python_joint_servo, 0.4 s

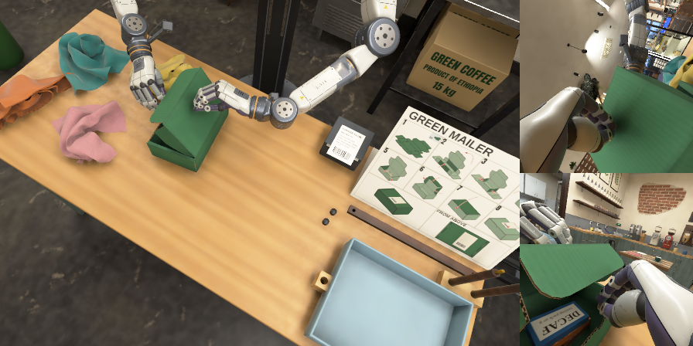R joints 1 66 -31 107 136 5 -51, 532 -290 112, 44 50 -75, 86 0 50, 0, tips 14 42 123, 22 51 125, 4 50 125, -12 51 122, -27 53 109. L joints 55 9 -77 58 -19 48 42, 554 -183 157, 23 -84 -50, 45 55 -71, 0, tips 14 -43 123, 22 -52 126, 4 -52 125, -12 -51 122, -27 -53 109. Torso joints 754. Base. Camera 1080 -25 884, -43 2 -90, -10 99 7
right.servo_j([0.025, 1.159, -0.539, 1.870, 2.374, 0.080, -0.887])
right.gripper.move(0.000)
right.move_thumb(0.014, 0.042, 0.123)
right.move_index(0.022, 0.051, 0.125)
right.move_middle(0.004, 0.050, 0.125)
right.move_ring(-0.012, 0.051, 0.122)
right.move_little(-0.027, 0.053, 0.109)
left.servo_j([0.965, 0.156, -1.338, 1.014, -0.339, 0.835, 0.734])
left.gripper.move(0.000)
left.move_thumb(0.014, -0.043, 0.123)
left.move_index(0.022, -0.052, 0.126)
left.move_middle(0.004, -0.052, 0.125)
left.move_ring(-0.012, -0.051, 0.122)
left.move_little(-0.027, -0.053, 0.109)
torso.move(0.754)
base.move(0.000, 0.000, 0.000)

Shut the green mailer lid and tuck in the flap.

right.servo_j([0.218, 1.283, -0.744, 1.974, 2.502, 0.186, -0.891])
right.gripper.move(0.001)
right.move_thumb(0.015, 0.045, 0.122)
right.move_index(0.021, 0.048, 0.125)
right.move_little(-0.027, 0.054, 0.109)
left.servo_j([0.967, 0.153, -1.339, 1.013, -0.340, 0.833, 0.736])
left.move_thumb(0.015, -0.047, 0.122)
left.move_index(0.022, -0.049, 0.125)
left.move_middle(0.004, -0.051, 0.125)
